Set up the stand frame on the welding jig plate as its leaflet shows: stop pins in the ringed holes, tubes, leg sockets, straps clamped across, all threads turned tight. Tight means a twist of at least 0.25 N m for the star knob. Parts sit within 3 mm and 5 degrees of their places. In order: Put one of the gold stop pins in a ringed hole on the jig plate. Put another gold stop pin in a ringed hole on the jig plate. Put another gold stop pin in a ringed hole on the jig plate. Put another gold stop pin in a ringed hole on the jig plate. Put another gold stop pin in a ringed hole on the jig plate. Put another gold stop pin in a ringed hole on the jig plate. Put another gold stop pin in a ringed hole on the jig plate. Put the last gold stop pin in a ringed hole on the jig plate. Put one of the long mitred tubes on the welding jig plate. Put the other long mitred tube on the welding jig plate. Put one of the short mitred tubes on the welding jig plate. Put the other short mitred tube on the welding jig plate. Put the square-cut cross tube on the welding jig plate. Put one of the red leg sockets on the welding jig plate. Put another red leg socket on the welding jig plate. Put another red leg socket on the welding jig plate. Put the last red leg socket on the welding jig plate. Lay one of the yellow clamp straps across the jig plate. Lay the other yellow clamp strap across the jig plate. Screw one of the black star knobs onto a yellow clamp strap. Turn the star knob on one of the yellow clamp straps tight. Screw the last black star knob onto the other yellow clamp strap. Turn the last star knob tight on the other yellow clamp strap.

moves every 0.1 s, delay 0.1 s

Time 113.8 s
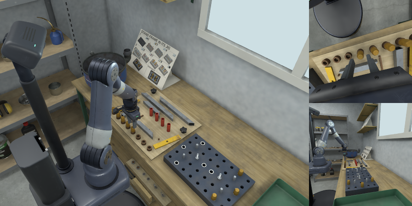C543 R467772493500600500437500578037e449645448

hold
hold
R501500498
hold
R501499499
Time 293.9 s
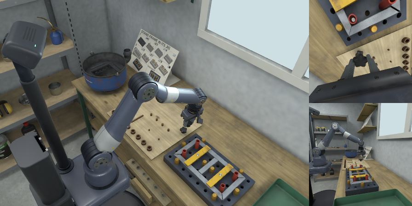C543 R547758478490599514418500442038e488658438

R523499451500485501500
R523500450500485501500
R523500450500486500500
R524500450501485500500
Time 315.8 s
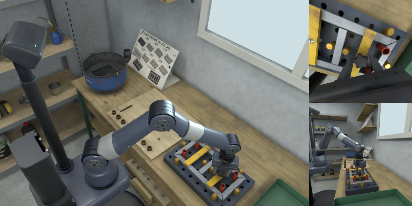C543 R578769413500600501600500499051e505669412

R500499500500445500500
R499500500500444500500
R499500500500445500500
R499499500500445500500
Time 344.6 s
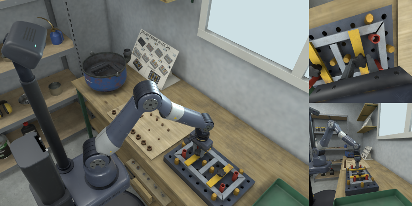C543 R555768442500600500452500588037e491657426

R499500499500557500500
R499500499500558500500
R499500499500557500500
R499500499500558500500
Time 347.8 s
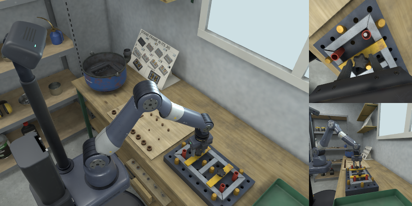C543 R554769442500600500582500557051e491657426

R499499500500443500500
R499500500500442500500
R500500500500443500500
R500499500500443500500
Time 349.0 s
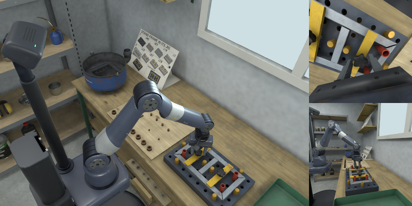C543 R554769442500600500400500494051e491657426

R500500500500442499500
R499500499500443499500
R499499499500443500500
R499499500500444500500
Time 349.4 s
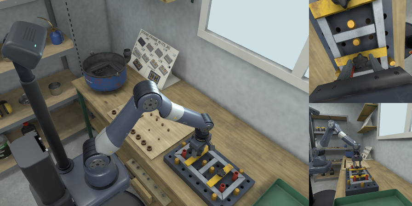C543 R554769442500600500441500419051e491657426

R499499500500447500500
R499499500500467500500
R500499499500488500460
R500500499500498500460
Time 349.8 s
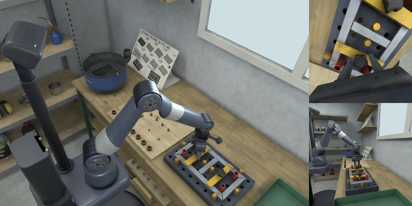C543 R554768442500600500489500401050e491657426

R499500499500501500460
R499499500500501500460
R499499500500500500490
R499499500500500500490
R499499499500504500490
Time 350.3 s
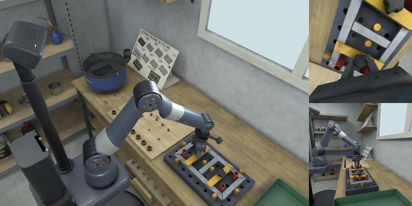C543 R554769442500600500489500401038e491657426

R499499499500524500500
R499499499500546500500
R499499500500556500500
R499499500500557500500
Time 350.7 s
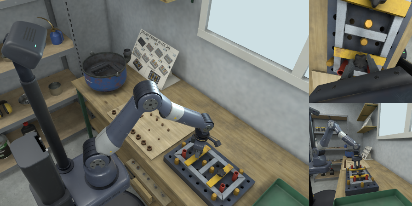C543 R554769442500600500445500417038e491657426

R499499499500557500500
R499499499500558500500
R499499499500558500500
R499499499500556500500
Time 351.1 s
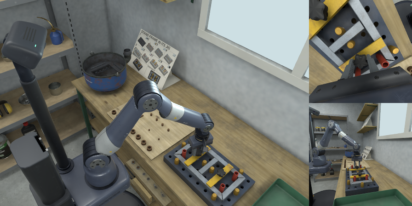C543 R555769442500600500400500499038e491657426

R499499499500557500500
R499499499500558500500
R499499499500557500500
R499499499500557500500
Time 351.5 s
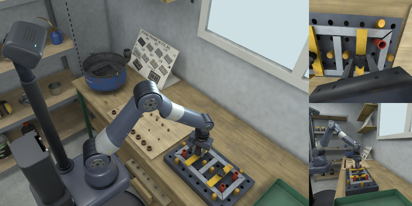C543 R555769442500600500435500576038e491657426

R499499499500557500500
R499499499500558500500
R499499499500557500500
R499499499500557500500
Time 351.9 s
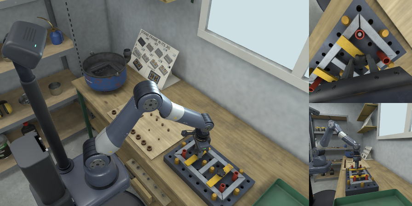C543 R555769442500600500505500600038e491657426

R499499499500557500500
R499499499500558500500
R499499499500558500500
R499499499500557500500
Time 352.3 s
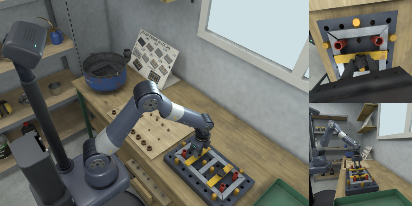C543 R555769442500600500585500552038e491657426

R499499499500558500500
R499499499500557500500
R499499499500558500500
R499499500500558500500
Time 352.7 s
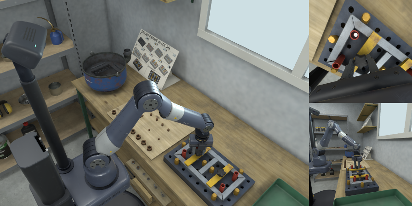C543 R555769442500600500598500479038e491657426

R499500500500558500500
R499500500500554500500
R499499499500533500500
R499499499500512500500
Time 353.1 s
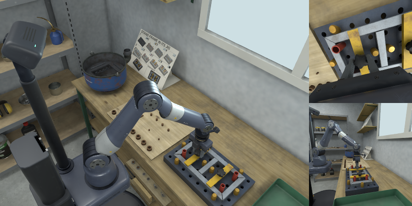C543 R555769442500600500553500415038e491657426

hold
hold
R499499499500500500513
hold
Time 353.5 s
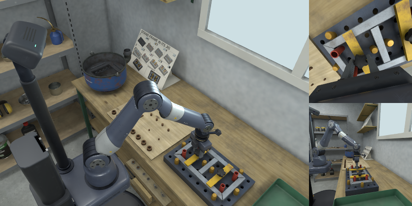C543 R554769442500600500549500413038e491657426

hold
hold
R500500500500496500500
R500500500500476500500
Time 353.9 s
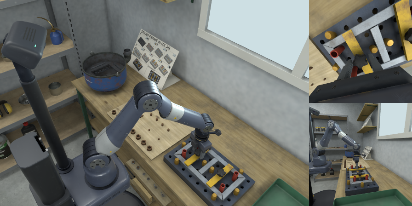C543 R554769442500600500551500414051e491657426

R499500500500454500500
R499499500500444500500
R499499500500442500500
R500499499501443500500
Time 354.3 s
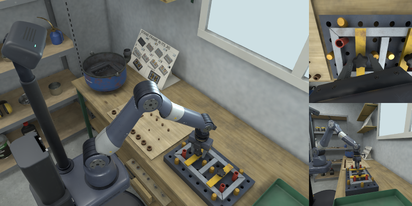C543 R554769442500600500593500463051e491657426

R500499499501442500500
R500500499500443500500
R499500500500444500500
R499499500500444500500
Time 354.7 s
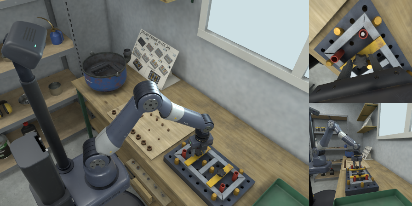C543 R555769442500600500588500548051e491657426

R499499500500443500500
R500499500500442500500
R500500500500443500500
R500500499500443500500
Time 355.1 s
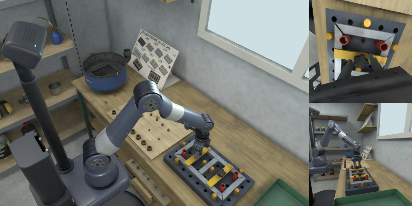C543 R555769442500600500520500598051e491657426

R499500499500443500500
R499499500500443500500
R499499500500444500500
R500499500500443500500
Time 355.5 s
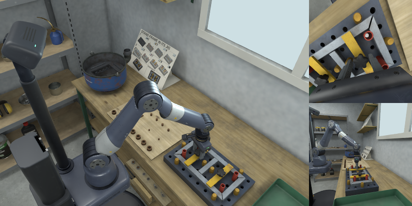C543 R554769442500600500439500579051e491657426

R500499499500442500500
R499500500500443500500
R499500500500444500500
R499499500500443500500
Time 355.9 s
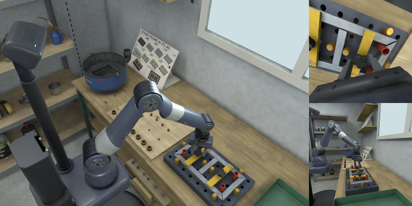C543 R554769442500600500400500504051e491657426

R499499499500442500500
R499499499500443500500
R500500500500443500500
R500500500500442500500
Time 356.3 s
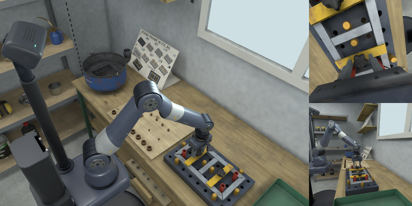C543 R554769442500600500432500427051e491657426

R499499500501446500500
R499499499501467500500
R499499499500488500460
R500500500500499500460
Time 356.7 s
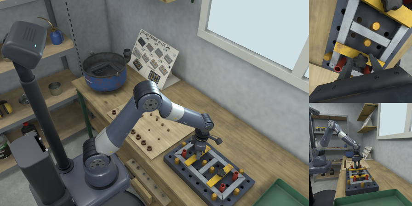C543 R554769442500600501488501401049e491657426

R500499500500500499460
R500500499500500499490
R500500499500504500490
R500500499500525500490
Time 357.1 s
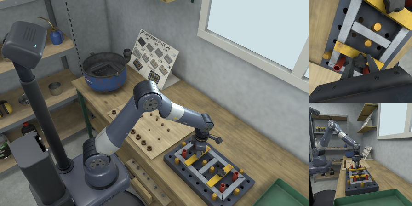C543 R554769442500600500488500401038e491657426

R500500500500546500500
R500500499500555500500
R500500499500558500500
R500500499500557500500
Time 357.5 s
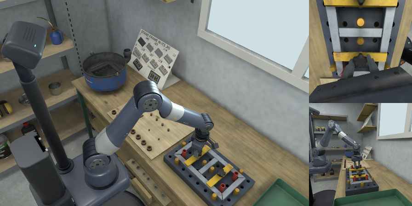C543 R554769442500600500428500430038e491657426

R500500499500557500500
R500500499500558500500
R499500499500557500500
R499500499500557500500
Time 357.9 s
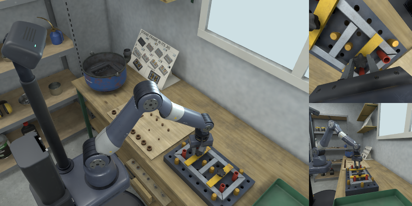C543 R555769442500600500402500520038e491657426

R499500499500557500500
R499500499500558500500
R499500499500558500500
R499500499500559500500
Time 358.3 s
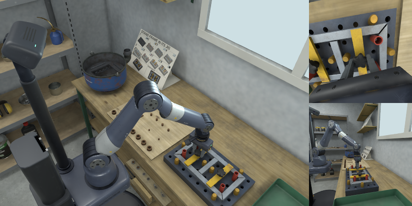C543 R555769442500600500442500582038e491657426

R499500499500558500500
R499500499500556500500
R499500499500558500500
R498500499500558500500
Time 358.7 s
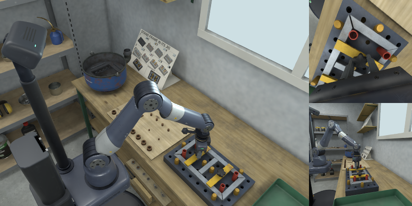C543 R555769442500600500526500596038e491657426

R498500499500557500500
R498500499500557500500
R498500500500557500500
R499500500500557500500
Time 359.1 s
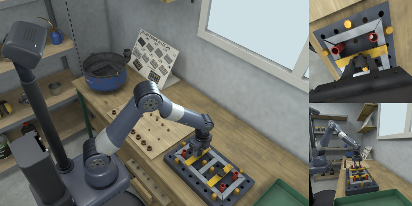C543 R555769442500600500595500532038e491657426

R499500500500558500500
R499500500500558500500
R499500500500557500500
R499500500500557500500
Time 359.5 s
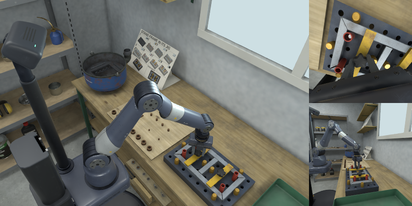C543 R554769442500600500591500458038e491657426

R499500500500553500500
R499500500500533500500
hold
hold
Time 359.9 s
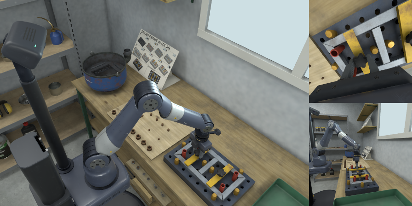C543 R554769442500600500549500413038e491657426

hold
R500500500500500500513
hold
hold
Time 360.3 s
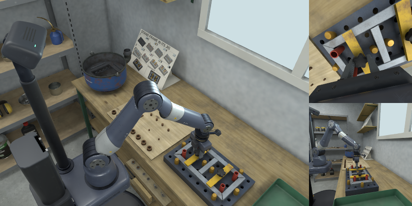C543 R554769442500600500549500413051e491657426

hold
R499499499500487500500
R499499499500464500500
R499499499500449500500
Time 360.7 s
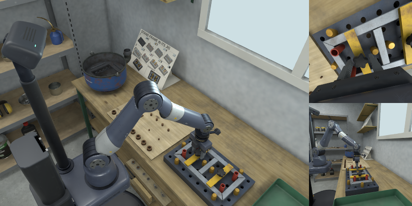C543 R554769442500600500569500428051e491657426

R500499500500444500500
R500499500501443500500
R499500499501443500500
R499500499500443500500
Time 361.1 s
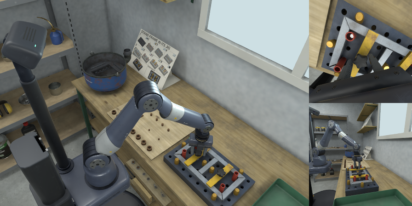C543 R554769442500600501600500505051e491657426

R500499500500442500500
R500499500500443500500
R499499499500443500500
R499500500500444500500
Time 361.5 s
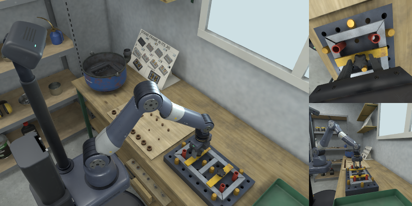C543 R554769442500600500560500580051e491657426

R500500500500443500500
R500499500500443500500
R499499499500444500500
R499499500500443500500
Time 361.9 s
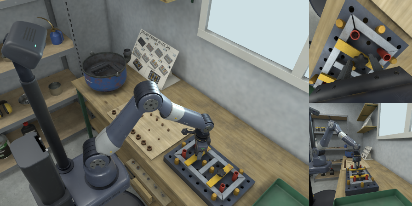C543 R554769442500600500468500595051e491657426

R500500500500443500500
R500500500500442500500
R499499499500442500500
R499499499500443500500
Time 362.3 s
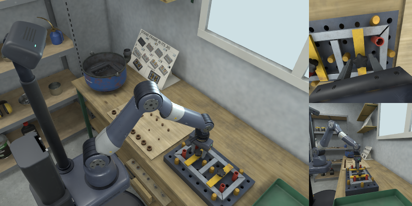C543 R555769442500600500411500545051e491657426

R499499500500443500500
R500500500500443500500
R500500500500443500500
R499500499500442500500
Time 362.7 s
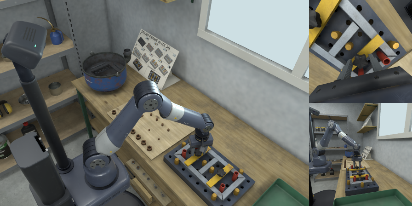C543 R555769442500600500412500452051e491657426

R499499499500442500500
R499499500500443500500
R499499500500443500500
R499499500500456500500
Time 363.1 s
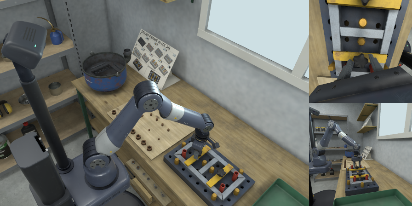C543 R554769442500600500470500405051e491657426

R500499499501479500500
R500500499501495500460
R499500499500500500460
R499500500500500500460
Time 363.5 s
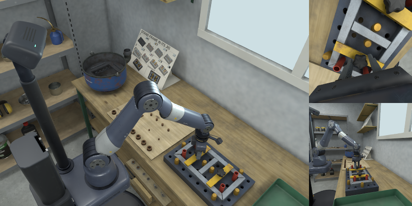C543 R554769442500600500489500401039e491657426

R499499499500500500461
hold
hold
R499499500500513500500
R499499500500536500500
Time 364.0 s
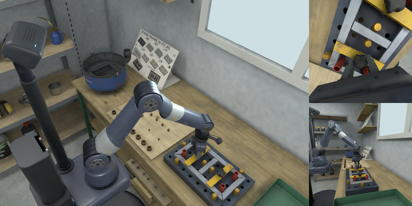C543 R554769442500600500481500402038e491657426

R499499500500551500500
R499499499500556500500
R499499499500557500500
R500499499500557500500
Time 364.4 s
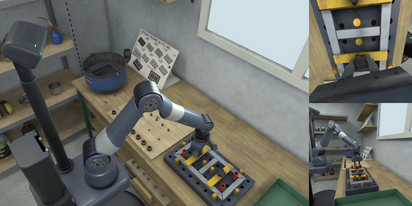C543 R554769442500600501422500437038e491657426

R499499499500558500500
R499499499500558500500
R499499499500556500500
R499499499500557500500
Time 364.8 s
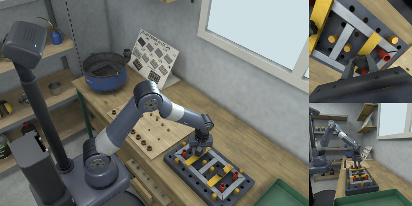C543 R555769442500600500405500530038e491657426

R499499499500556500500
R499499499500557500500
R499499499500556500500
R499499499500557500500
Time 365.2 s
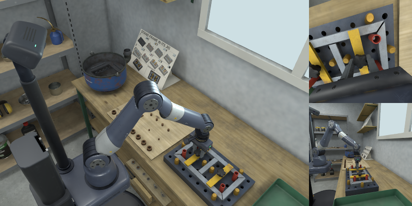C543 R555770442500600500450500587038e491657426

R499499499500557500500
R499499499500557500500
R499499499500557500500
R499499499501556500500
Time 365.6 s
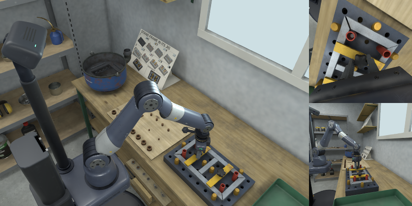C543 R555770442500600500534500594038e491657426

R499499499501556500500
R499499499500557500500
R499499499500554500500
R499499499501547500500
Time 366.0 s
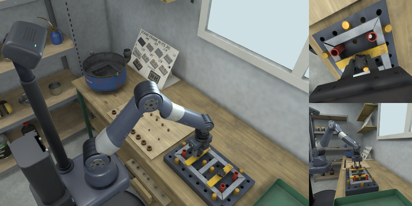C543 R555770442500600500593500537038e491657426

R499499499500539500500
R499499500500533500500
R499499500500523500500
R499499499500512500500
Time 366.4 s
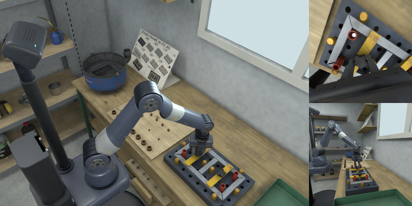C543 R555770442500600500599500485037e491657426

R499499499
hold
hold
R499499499500502500517
hold
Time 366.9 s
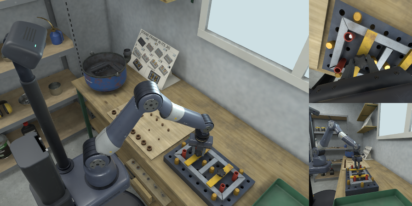C543 R555770442500600501598500480037e491657426

hold
hold
hold
hold
